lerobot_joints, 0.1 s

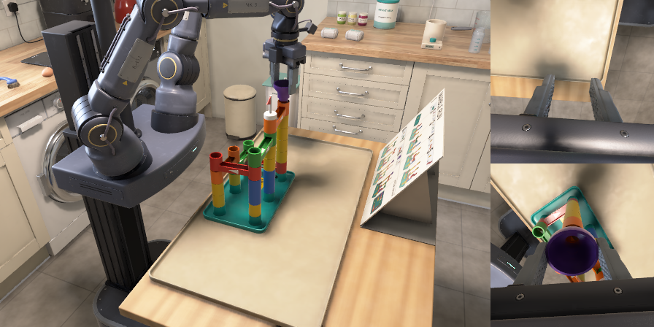R joints -47 48 -7 60 -10 86 -18, 456 109 325, 0 0 -100, 88 -47 0, 57. L joints -6 8 -4 104 -21 69 -81, 398 265 276, 0 0 -100, -100 1 0, 42. Torso joints 564. Base. Camera 772 -901 761, -33 77 -55, 92 39 -2
{"right_j1.pos": -47.1, "right_j2.pos": 47.7, "right_j3.pos": -6.7, "right_j4.pos": 60.3, "right_j5.pos": -9.7, "right_j6.pos": 86.0, "right_j7.pos": -18.0, "right_grip.pos": 52, "left_j1.pos": -5.8, "left_j2.pos": 8.3, "left_j3.pos": -4.4, "left_j4.pos": 104.5, "left_j5.pos": -20.8, "left_j6.pos": 69.1, "left_j7.pos": -81.4, "left_grip.pos": 38, "t1.pos": 564.4, "forward.pos": 0.0, "left.pos": 0.0, "turn_left.pos": 0.0}

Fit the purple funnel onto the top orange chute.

{"right_j1.pos": -47.1, "right_j2.pos": 47.8, "right_j3.pos": -7.2, "right_j4.pos": 62.1, "right_j5.pos": -9.5, "right_j6.pos": 84.1, "right_j7.pos": -18.1, "right_grip.pos": 43, "left_j1.pos": -5.8, "left_j2.pos": 8.3, "left_j3.pos": -4.4, "left_j4.pos": 104.5, "left_j5.pos": -20.8, "left_j6.pos": 69.1, "left_j7.pos": -81.4, "left_grip.pos": 38, "t1.pos": 564.4, "forward.pos": 0.0, "left.pos": 0.2, "turn_left.pos": 0.0}
